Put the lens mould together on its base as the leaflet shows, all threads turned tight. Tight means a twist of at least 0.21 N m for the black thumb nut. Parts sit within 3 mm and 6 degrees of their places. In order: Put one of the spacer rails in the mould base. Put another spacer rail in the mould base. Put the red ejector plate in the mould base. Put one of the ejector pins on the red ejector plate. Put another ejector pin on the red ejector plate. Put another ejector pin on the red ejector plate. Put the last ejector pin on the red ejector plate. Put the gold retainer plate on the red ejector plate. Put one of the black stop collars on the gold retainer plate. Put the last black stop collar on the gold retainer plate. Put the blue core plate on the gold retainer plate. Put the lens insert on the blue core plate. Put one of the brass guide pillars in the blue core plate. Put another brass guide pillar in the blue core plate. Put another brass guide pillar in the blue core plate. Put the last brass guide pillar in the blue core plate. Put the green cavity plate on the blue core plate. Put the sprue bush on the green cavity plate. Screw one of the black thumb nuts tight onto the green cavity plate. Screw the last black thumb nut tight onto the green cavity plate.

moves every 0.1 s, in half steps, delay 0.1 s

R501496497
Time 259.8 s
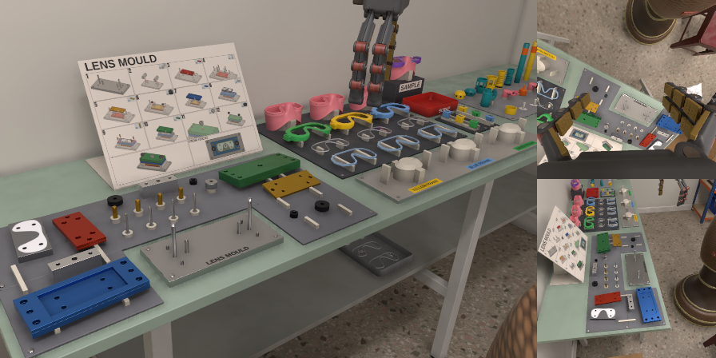C528 R541568441500600500462500408132e591450362

B502499500
B508496500
B516491500
B524487500
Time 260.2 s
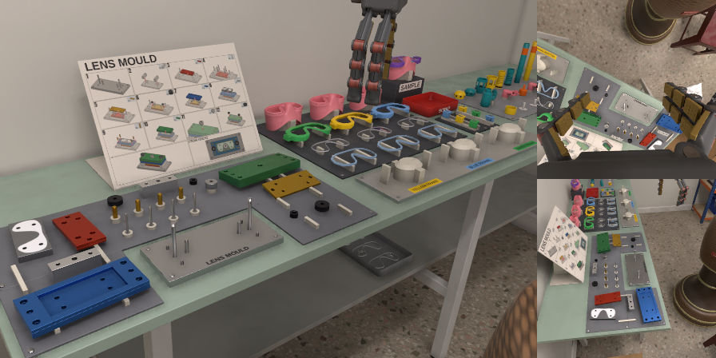C528 R539567443499600500462500408132e588451366

B530483500
B535480500
B539478500
B541477500
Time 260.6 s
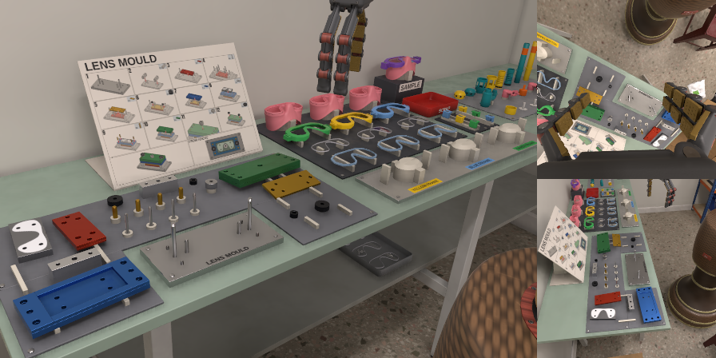C528 R529568455500600500462500408132e581451375

B541477500
B540478500
B538479500
B533482500
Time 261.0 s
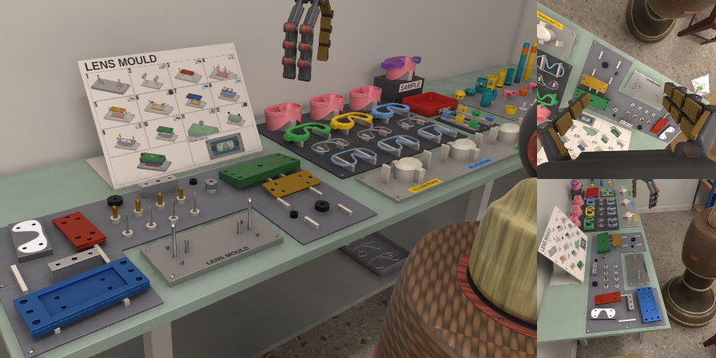C528 R517568471500600500462500408132e568450391

B527485500
B520489500
B512493500
hold
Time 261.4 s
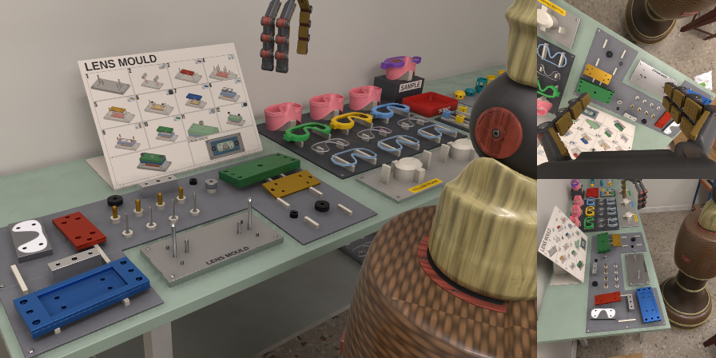C528 R509568481500600500462500408132e560450401

hold
hold
hold
hold
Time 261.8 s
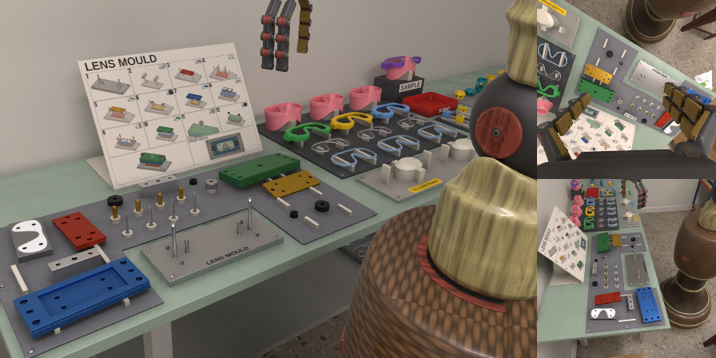C528 R510567481500600500462500408132e559450402

hold
hold
hold
R480516505500506500464
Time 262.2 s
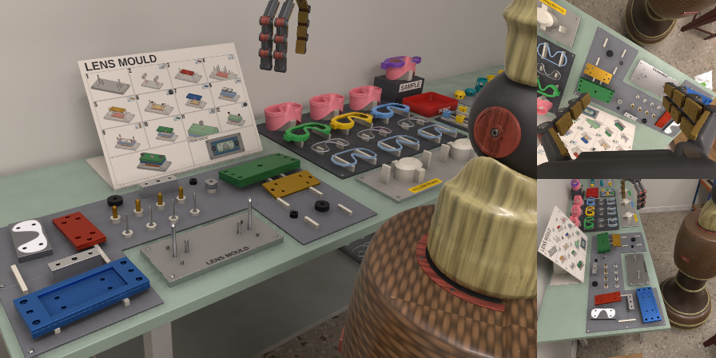C528 R509568481500600500462500408132e559451403

R457540512500510500500
R437560522500514500500
R427566525500518500500
R426568526501518502500
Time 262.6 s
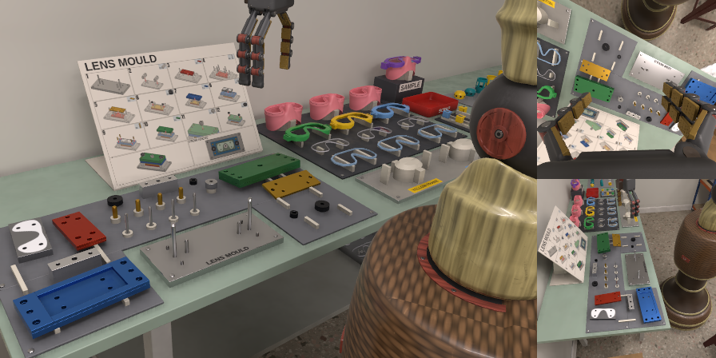C528 R499578485501600499454500411126e552454410

R427568523503518501500
R428568522503518501500
R427568523502518504500
R426570526502520504500
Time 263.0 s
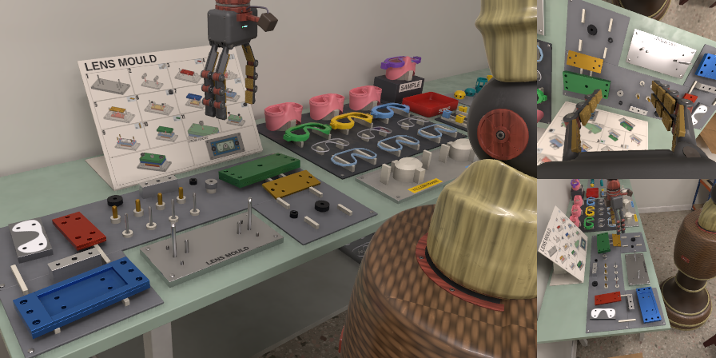C528 R482593491501600499442500419096e538463423

R426570526501520502500
R425568524503518501500
R425566524504518503500
R425566524502518504500
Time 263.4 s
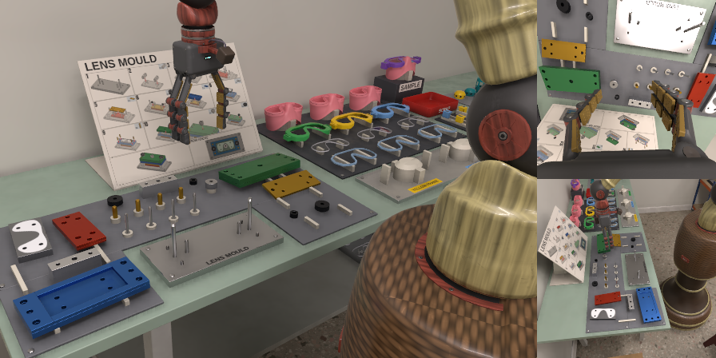C528 R463611498501600500429501429096e520479436

R426568526501518502500
R426568526503518501500
R429566524504518503500
R443556520502516504500
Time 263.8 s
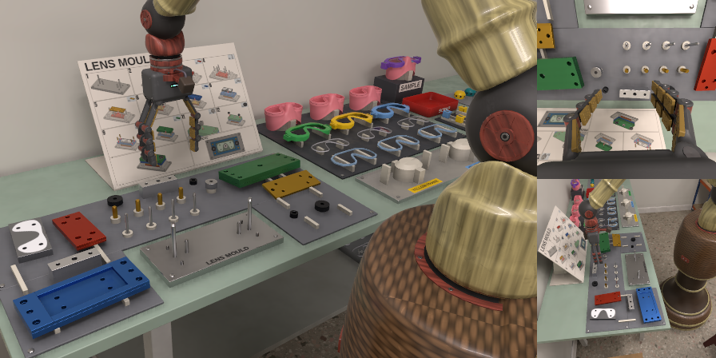C528 R447627504501600500420501440096e507496444

R460542513502512504500
R480520505
R496502500
hold
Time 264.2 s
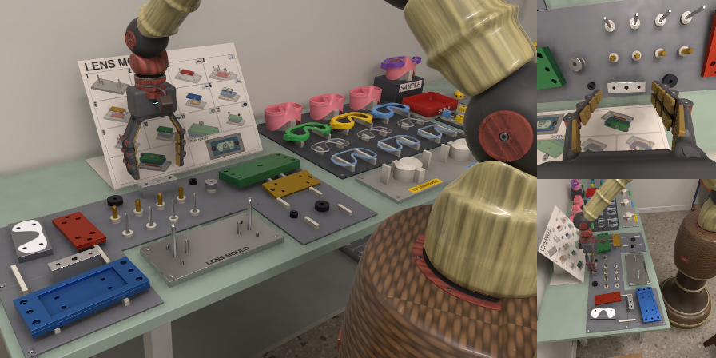C528 R441634506500600500417500444096e504503446

hold
hold
hold
hold
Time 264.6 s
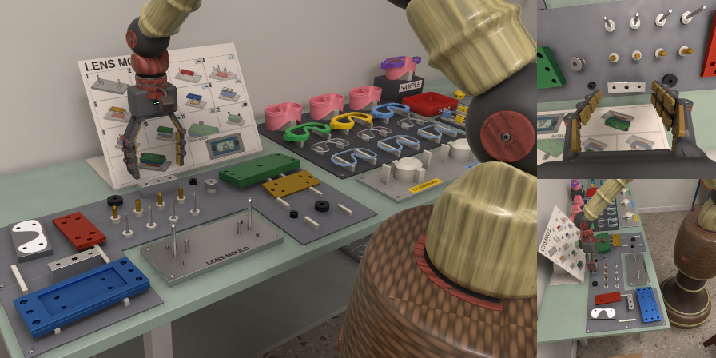C528 R441634506500600500417500444096e504503446

R501494497
hold
R503494496
hold
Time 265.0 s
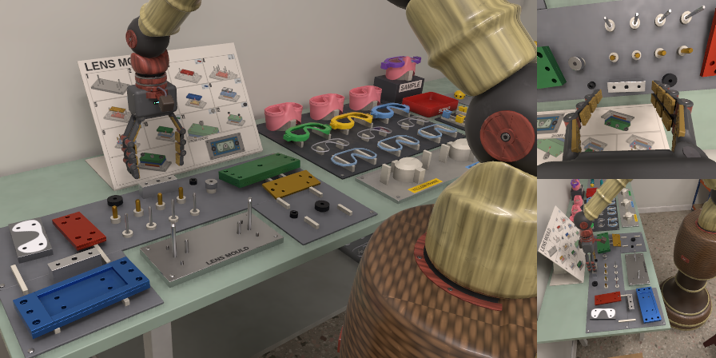C528 R441633506500600500417500444096e504503446

R501496497
R501508497
R501530497
R503546496
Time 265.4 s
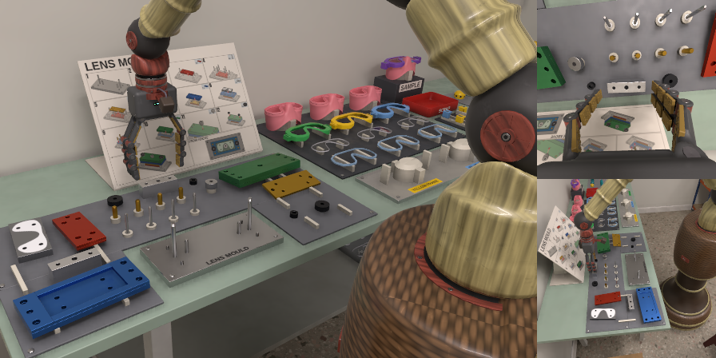C528 R441635506500600500417500444096e504503447

R501544497
R501528497
R501508497
hold
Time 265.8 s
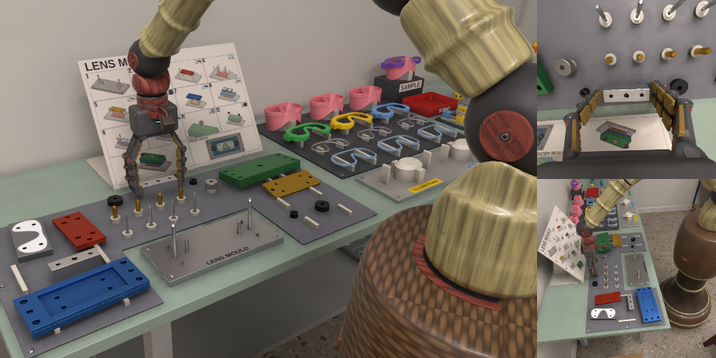C528 R442644506500600500417500444096e502509448

hold
R502496499500502500473
hold
hold
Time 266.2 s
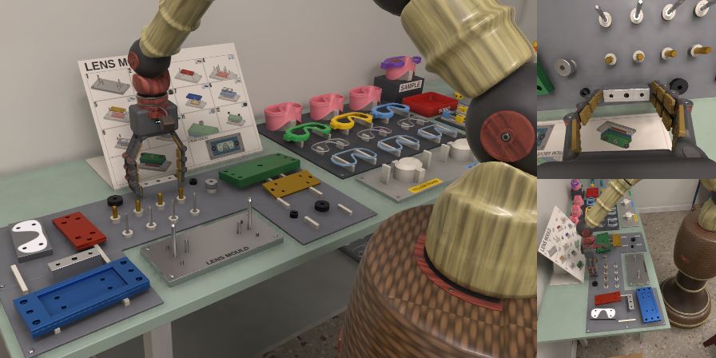C528 R442644506500600500416500445096e502509448

hold
hold
hold
hold
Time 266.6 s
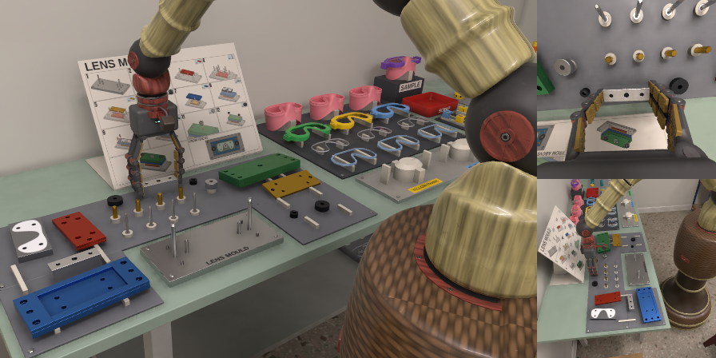C528 R442644506500600500416500445084e502509449

hold
hold
hold
hold
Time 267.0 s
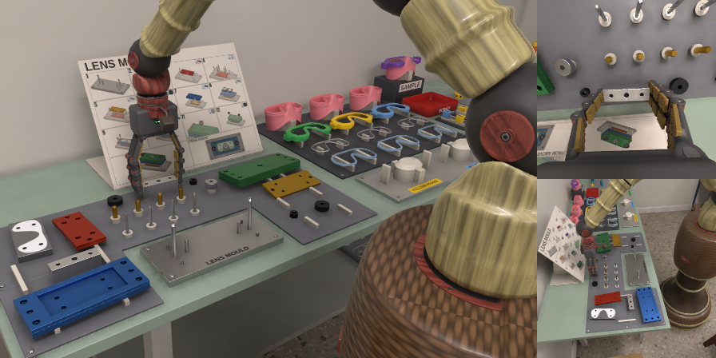C528 R442644506500600500416500445084e502509449

hold
R517474485500516500500
R535452471500536500500
R552434461501552502500
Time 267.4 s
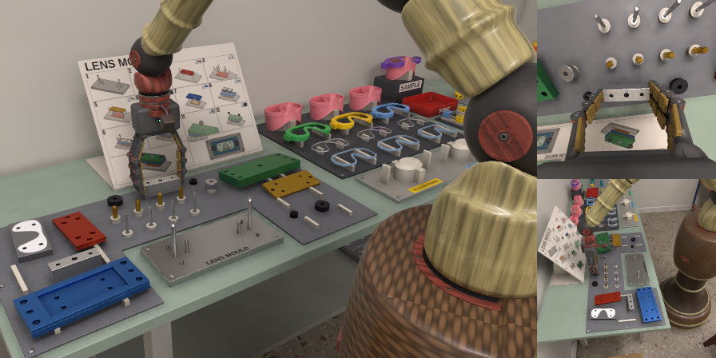C528 R445639503500600500410500456084e504503446

R568436448500560500500
R574446443499564498500
R579460438498566496500
R581468438496566497500
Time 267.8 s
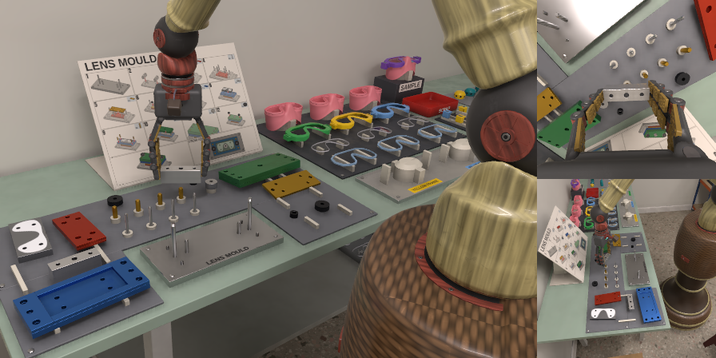C528 R458629493499600501400499496084e512490440

R583468438497566499500
R585468438499566498500
R584468436499564498500
R582474435499564498500
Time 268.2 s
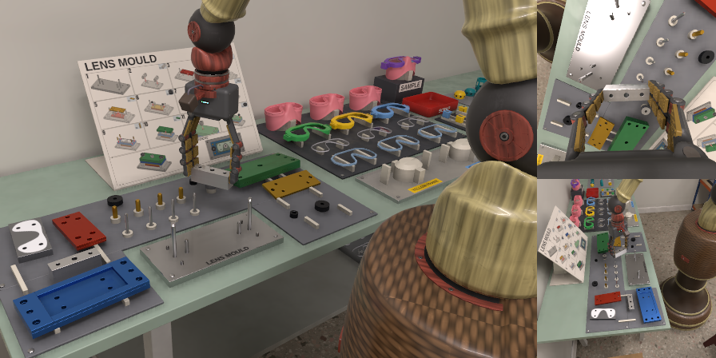C528 R477623480499600500411499545084e524477431

R581482438497562499500
R566496449497550499500
R547508465499536498500
R524508481499518498500
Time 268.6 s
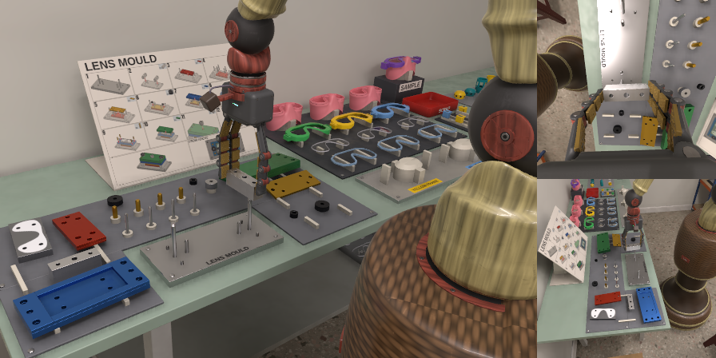C528 R492621468499600500437499578084e534468423

hold
hold
hold
R502496499500500500500
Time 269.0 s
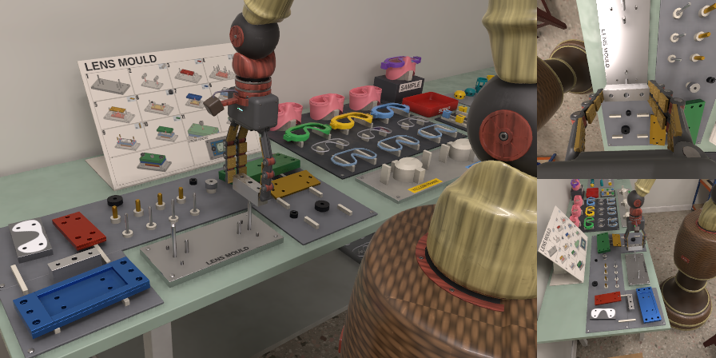C528 R494622467499600499441500581084e535468422

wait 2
R501496497
R503498496
R504506498
R502512499
R502514499
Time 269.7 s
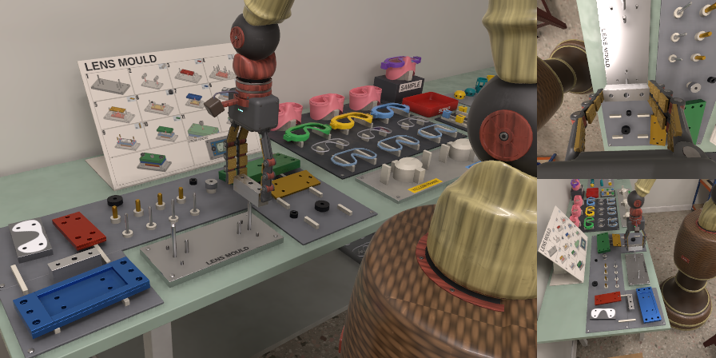C528 R494623467500600499441500581084e535468423

R501510497
R501504497
hold
hold
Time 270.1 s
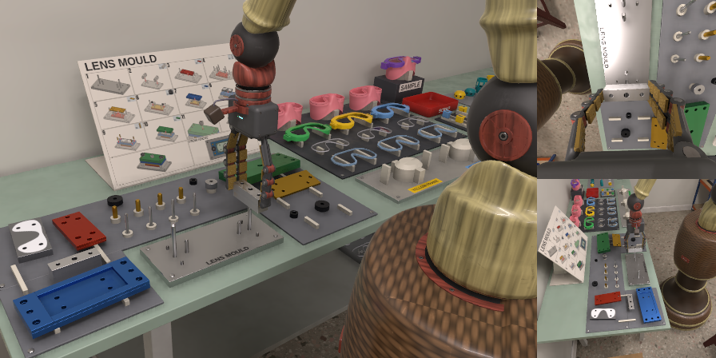C528 R494626467500600499441500581084e533470424

hold
R501514497
R501532497
R502542499
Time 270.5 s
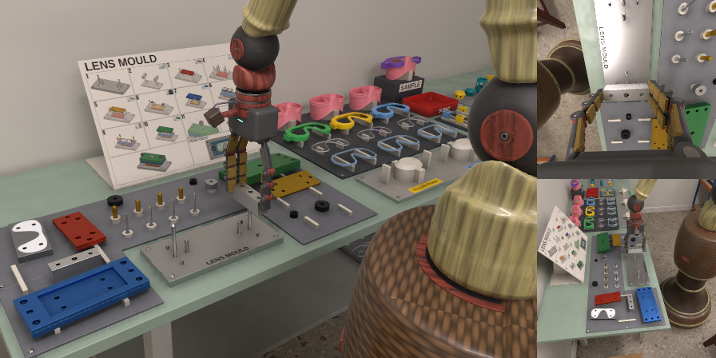C528 R494630467499600499441500581084e531472426

R504542498
R503536496
R501528497
R501522497
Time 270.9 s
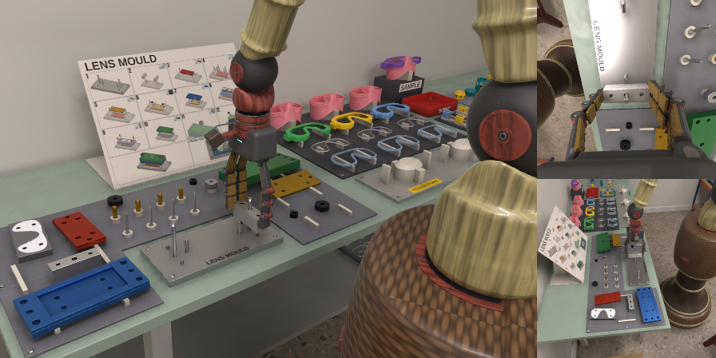C528 R494638467500600499441500581084e528477430

R503518496
R503508496
hold
hold
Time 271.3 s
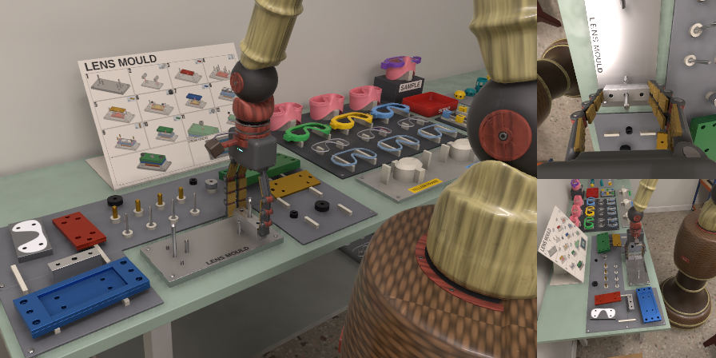C528 R494642467499600499441500581084e527479432

R502498499500500500514
hold
hold
R501498497
hold
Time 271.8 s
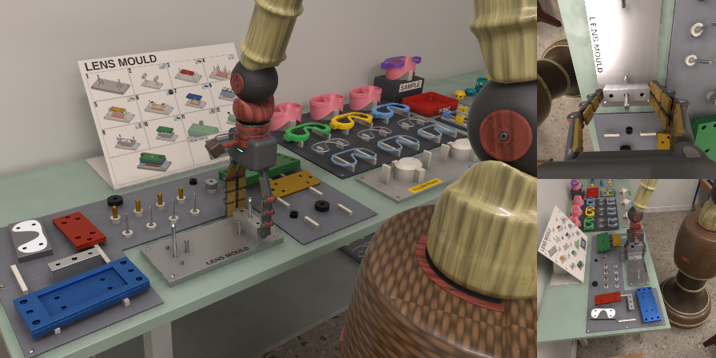C528 R494642467499600499441500581094e526480432

hold
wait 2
R494474496500496500500
R481452489500490500500
R454452476502472499500
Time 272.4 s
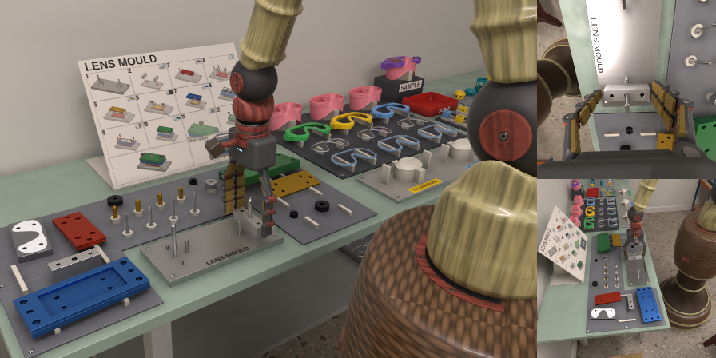C528 R493640467499600499440500580098e527479431

R428466462500454500500
R412474457500446500500
R411478455500444500500
R412476457498444501500
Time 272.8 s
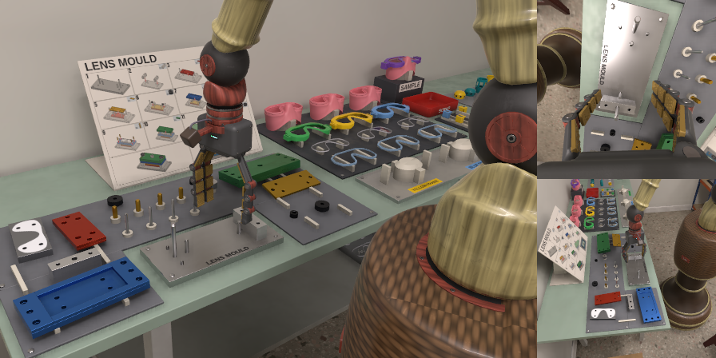C528 R479632460500600500419500559098e523475423

R412474459499446503500
R414476458499446503500
R412478457498444501500
R410484458498444501500
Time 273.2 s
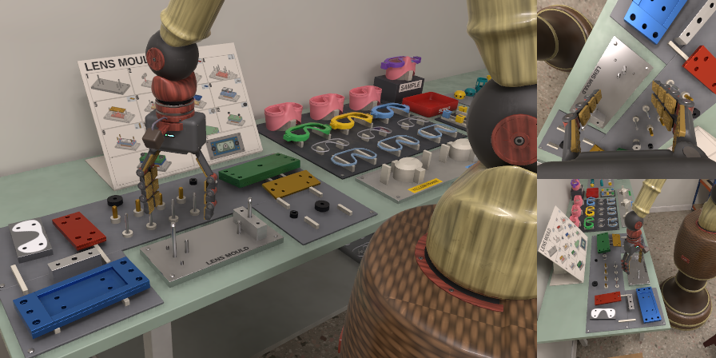C528 R460628451500600500402500520098e515476416

R412494457501446502500
R412508459501446502500
R414520458498446501500
R415526460498446501500
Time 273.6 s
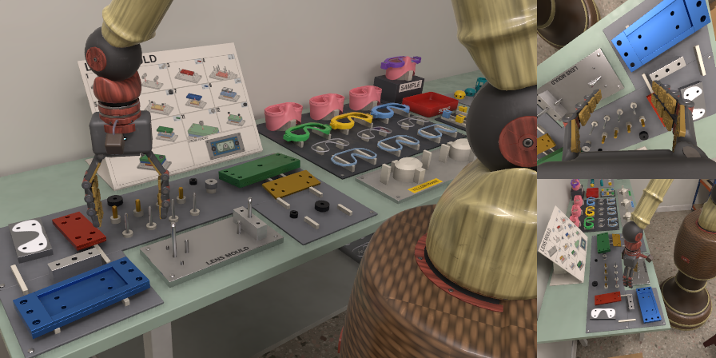C528 R440627441501600501402501478098e505481411

R421526463499448503500
R438526470499458503500
R456522479499470503500
R478512491499484503500
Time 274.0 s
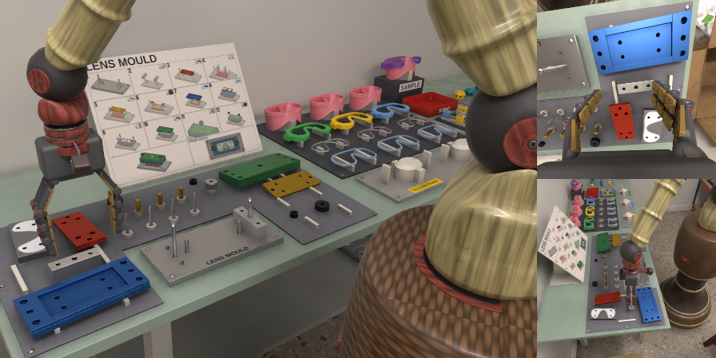C528 R423633433501600500417501444098e493490408

hold
R503496501
hold
hold
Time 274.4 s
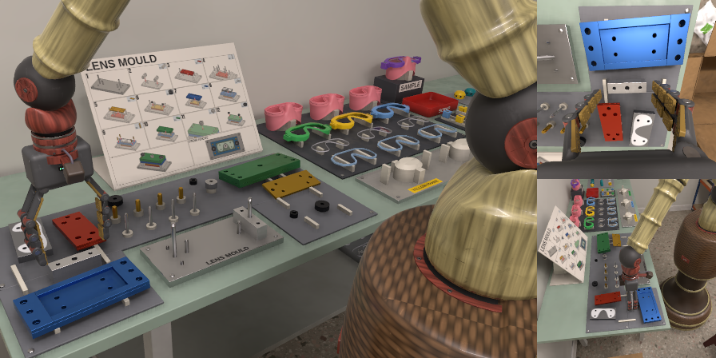C528 R419635432500600500422500438098e491492408

hold
R504498503
R504496504
hold
hold
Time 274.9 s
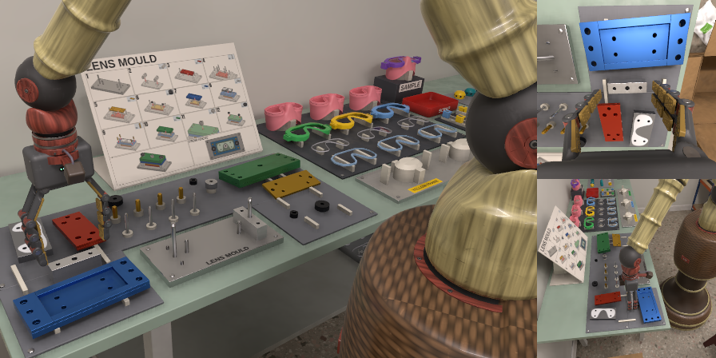C528 R419635432500600500422500438098e491492408

hold
R502500499
R501506497
R501520497
